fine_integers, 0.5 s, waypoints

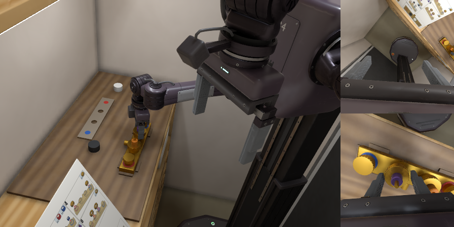R 334 -296 69, 0 0 -100, 6 100 0, 56. L 354 230 532, 0 0 -100, 19 -98 0, 110. Base. Camera 564 512 809, -31 -73 -61, -94 31 11
33427,-29583,6854,919,31401,-52,5631,35449,22984,53159,-31251,-3072,-9,11000,0,0,0

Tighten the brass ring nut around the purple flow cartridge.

33317,-29609,6886,-10204,29663,24,5631,35392,22993,53169,-31246,-3073,-5,11000,0,0,-3
